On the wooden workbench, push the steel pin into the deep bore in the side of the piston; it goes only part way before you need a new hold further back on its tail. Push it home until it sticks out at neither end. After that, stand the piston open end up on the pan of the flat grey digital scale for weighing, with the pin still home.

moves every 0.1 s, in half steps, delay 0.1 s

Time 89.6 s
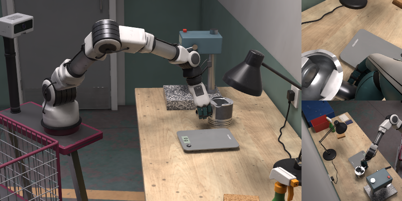C522 R558704735514587547527542414030t515523624i522568625m504568625r488568621e460614693

R510494503
R502494501
Rt505529491i499485496
hold
R497496501t504522494i499488497m500495498r500496499
Rt501508499i500496499m500498500r500499500
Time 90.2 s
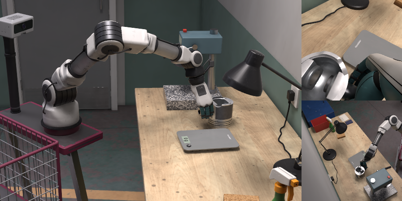C522 R561704735514587547528542414030t515523624i521568625m504568625r488568621e462615694

Rt500499500i500501500m500501500r500501500
Rt500497500i500503500m500503500r500503500
Rt500495500i500505500m500505500r500505500
Rt500492500i500509500m500509500r500507500
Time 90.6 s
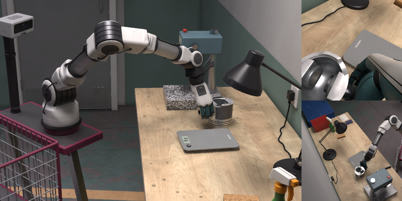C522 R561704735514587547527542414035t515521624i521571625m503571625r488570622e462615694

Rt500494500m500507500r500508500
Rt500498500i500504500r500505500
hold
Rm501500500
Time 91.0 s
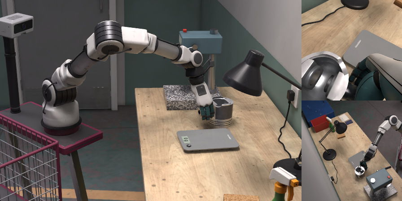C522 R561704736514587547527542414048t515515624i521578625m503578625r488578622e462615694

R494498499
R486498497
R478498495
R474496493
R476496494
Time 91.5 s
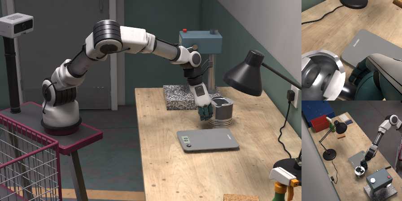C522 R558704735514587547527542414048t515515624i521578625m504578625r488578622e461614693

R485496494e491502491
hold
R496498500
Rt500505500i500495500m500495500r500495500
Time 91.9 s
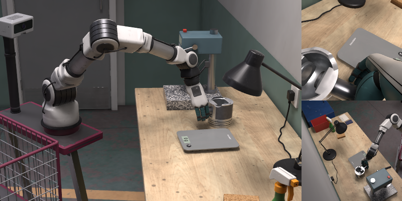C522 R556704734514587547527542414048t515515624i521578625m504578625r488578622e458614692

hold
R498496499t500505500i500495500m500495500r500495500
Rt500505500i500495500m500495500r500495500
Rt500504500i500495500m500495500r500495500
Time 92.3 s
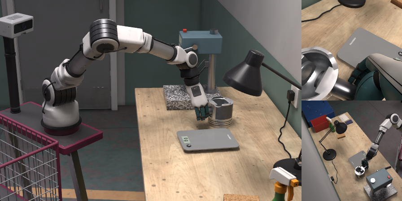C522 R555704734514587547527542414038t515520625i521573625m504574625r488573622e458613692

Rt500504500i500495500m500495500r500495500
Rt500499500i499500500m500495500r500495500
Rt501506498i500497499m500498499r500496500
Rt502518496i499491498m500496498
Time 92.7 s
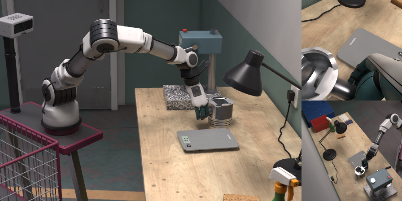C522 R555704734514587547527542414033t515522625i521570626m504569626r488567622e458613692

Rt503528492i500486496m500494497
Rt503529491i499485496m500492497
R502496501i500484496m500490497r500499500
R508496502i499483495
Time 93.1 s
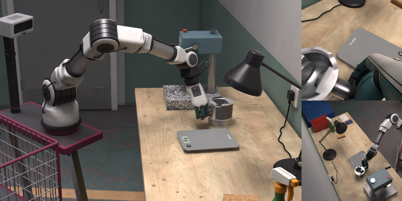C522 R555704734514587547527542414030t515524624i521569625m504569625r488565622e458613692

R512496504t503527491r500499500
R513496505
R514496503
R513498505t502521494i500487497m500493498
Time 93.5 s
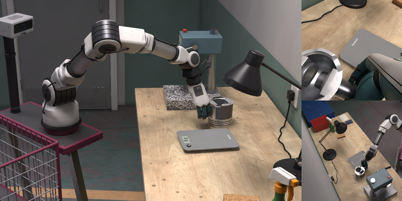C522 R558704735514587547527542414030t514525624i520569625m504569625r488564622e460615693

R508498502t501507498i500496499m500498499
Rt500499500i500501500m500501500r500501500
Rt500497500i500504500m500504500r500504500
Rt500496500i500506500m500506500r500506500
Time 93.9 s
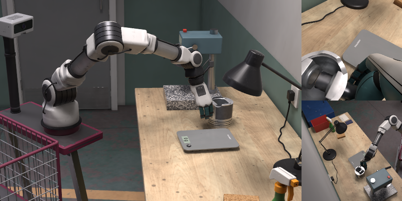C522 R560704735514587547527542414032t514523624i521569625m504570625r488564622e462616693

Rt501492500i500509500m500508500r500513500
Ri500505500r500511500
Rt501496500m500503500
R496496500t501500500
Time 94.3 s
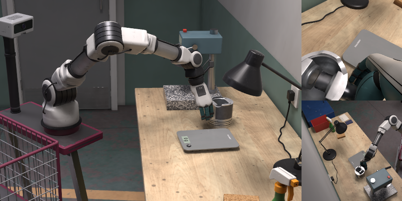C522 R560704735514587547527542414047t515516624i521578625m504577625r488576622e462616693

R491496500503504495500t500501500
R484496496506506489500
R476498494511510483500
R470498493514514478500
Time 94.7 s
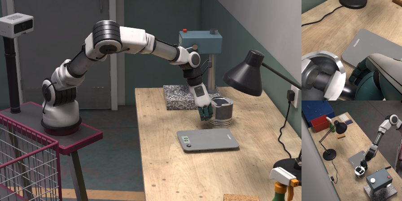C522 R559704735518586548527543414048t515515624i521578625m504578625r488578622e460614693

R468498492515514476500
R466500491515514476500
R467500494515514476500
R470494502515514476500e462470516
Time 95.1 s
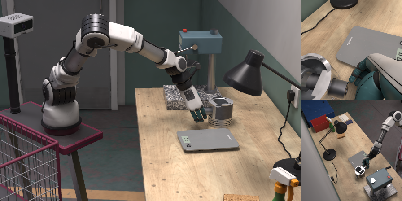C522 R554704734537576554526548416047t515515624i521578625m504578625r488578622e449608692

R475486516513512480500e472472522
R481482526511510483500
R486482526508508489500
R490486519507506492500
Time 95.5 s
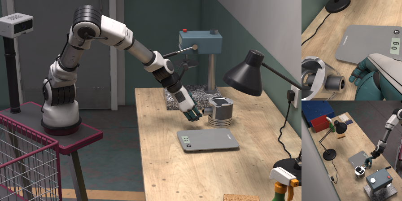C522 R550702737552563557526552419047t515515624i521578625m504578625r488578622e443601696

R494490511
hold
hold
hold
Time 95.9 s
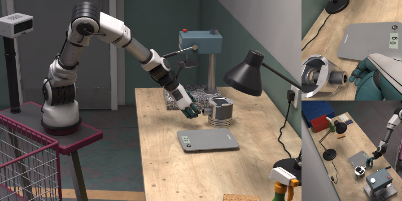C522 R549701739556560557525553419047t515515624i521578625m504578625r488578622e442600699

R502496501
R505496503499500497500
R508498502
R506498501
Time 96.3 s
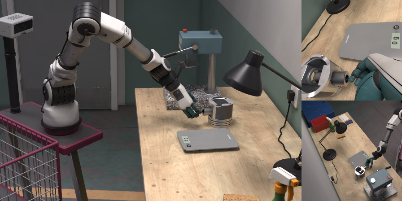C522 R550701740556560557526553419047t515515624i521578625m504578625r488578622e442600699

R506498501
R504496505
R504496505
R504496505
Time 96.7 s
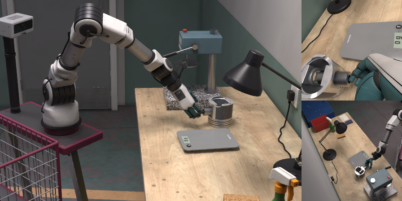C522 R552701740556560557526553419047t515515624i521578625m504578625r488578622e444601698

R507498504
R508498507
R510500507
R510502507i501501500
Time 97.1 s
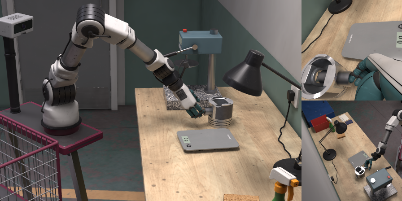C522 R554701741556560557526553419047t515515624i521577625m504578625r488578622e446601699

R509502505
R507502504
R507500499i500501501
R505500496i499502501
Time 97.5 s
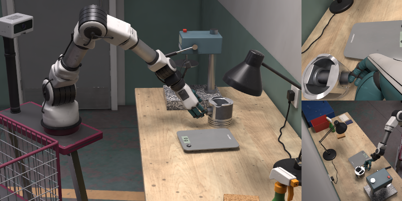C522 R556701742557560557526552419047t515515624i522576625m504578625r488578622e448603699

R502500492
R499500493
R497498494i500506501
R496498495
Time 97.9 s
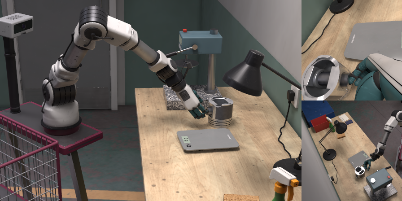C522 R556702741556560557526553419045t515515624i521574625m504578625r488578622e448603698

R495498497i500507500
R493498496i500508500
R496498498
R501498503i500508500
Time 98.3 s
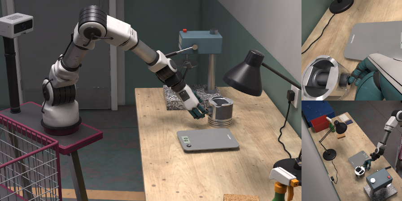C522 R556702741556560557526553419046t515515624i521576625m504578625r488578622e448603698

R504498505
R505498507i501508500e512510495
hold
R503500504i502508501
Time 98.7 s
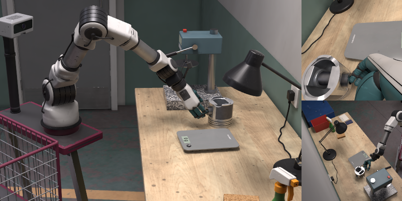C522 R557701741557560557526553419047t515515624i520577625m504578625r488578622e449603698

hold
hold
R499500506
R496500507i502508501
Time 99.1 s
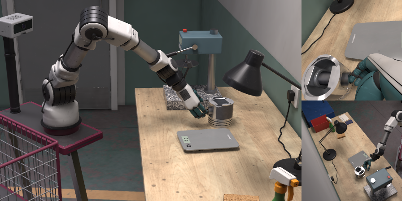C522 R557701741557560557525553419047t515515624i521578625m504578625r488578622e449604698

R495500509
hold
R497500505i500505500
R496500503
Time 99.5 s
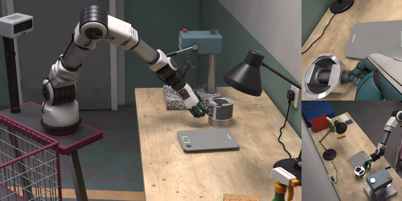C522 R556701742557560556526552419049t515515624i523581626m504578625r488578622e449603699

R495502502i499503500
hold
R497500501i498502500
R502500501i497501500
R504500500
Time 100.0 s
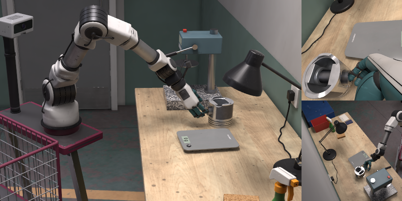C522 R556701742557560557526552419049t515515624i523581626m504578625r488578622e449603699

R507502499i498500500
R506502501
hold
Ri500502500
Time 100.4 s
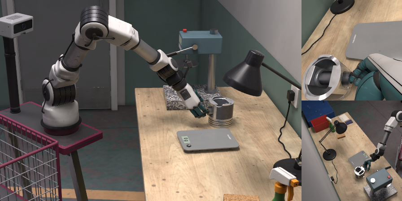C522 R557701742557560556526552419048t515515624i520578625m504578625r488578622e449603699

hold
hold
R498498504
R496498503
R496498503i501501500
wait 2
R496498500i500499500
R493498501
hold
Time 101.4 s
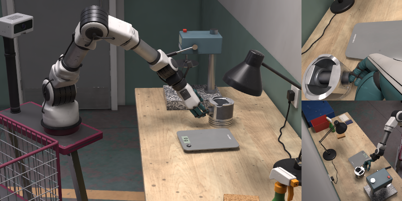C522 R557701742557560557526553419048t515515624i521579625m504578625r488578622e449603699

hold
R497498501i499498500
R501498503
R505498503
R506498506
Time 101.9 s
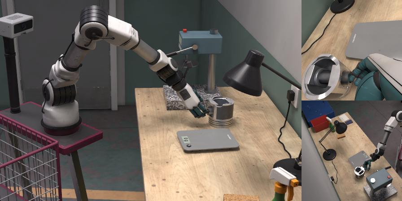C522 R557701742557560557526553419048t515515624i521579625m504578625r488578622e449603699

Ri500498500
hold
hold
R502500501
R503500499i501499500
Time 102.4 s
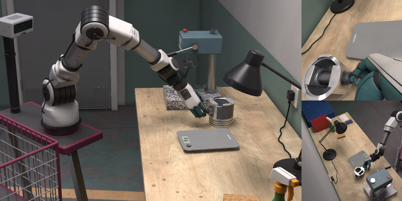C522 R558701742557560556525552419047t515515624i520578625m504578625r488578622e450603699

R502500496
hold
R501498498i501502501
R498498499i501504501
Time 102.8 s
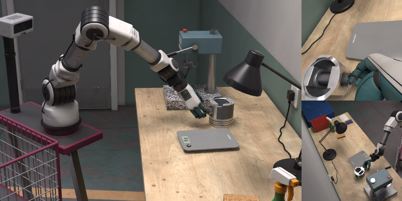C522 R558702742557560556525553419046t515515624i521574625m504578625r488578622e450604698

hold
Ri501505500
Ri501506500
R503498504i500507500
R506498506
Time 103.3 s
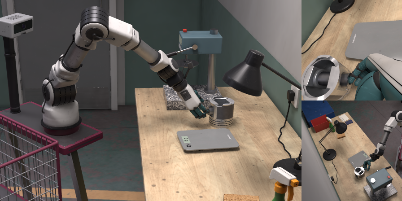C522 R558702741556560557526553419046t515515624i521574625m504578625r488578622e450604698

R506498506i500507501
hold
R501498503i500507501
Ri500507500
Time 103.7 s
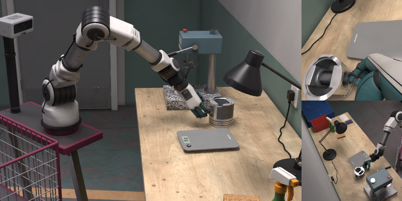C522 R559701742557560557526552419047t515515624i521577626m504578625r488578622e451604699

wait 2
R504498502e507510490
R507498504i499506500
R510498503
R510498503
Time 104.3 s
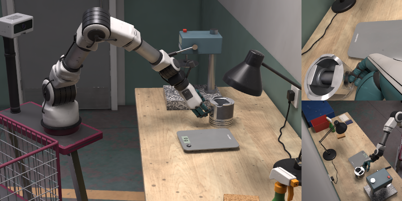C522 R560701743557560557526553419048t515515624i521578625m504578625r488578622e452605698

R510500503
R510500503
hold
hold
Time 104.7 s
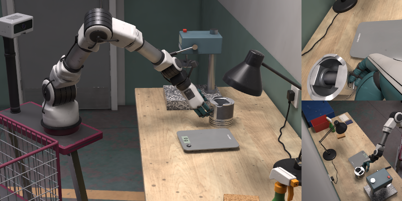C522 R562701744557560557526552419048t515515624i521578625m504578625r488578622e453606698

hold
R502498501i500505501
R504498502
R504498502i501505501
hold
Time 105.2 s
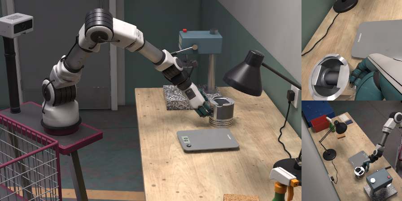C522 R563701744557560557526552419048t515515624i521578626m504578625r488578622e454606698

Ri501504500
hold
R498498499
R487496495
R475490491500498500500i500504500
R469478490494492499500i499502500
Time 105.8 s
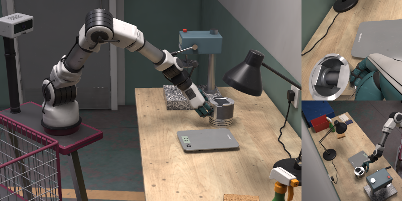C522 R562701744556560557526553419048t515515624i522579626m504578625r488578622e453606698

R473466492488486496500i499497500
R479456493482478495500i500496500e461478504
R485448494480472496500e463482501
R488446496478470495500e463484501
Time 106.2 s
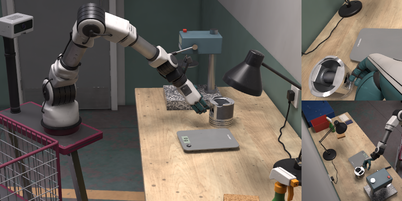C522 R557695742552563558535546418048t515515624i521580626m504578625r488578622e445601700

R492450498477470492500t500494500i500505500m500506500r500506500
R499462497477468492500t500482500i500518500m500518500r500517500
R507476499478468495500t500474499i500524499m500524500r500523501
R513488500478470495500m500522500r500520500
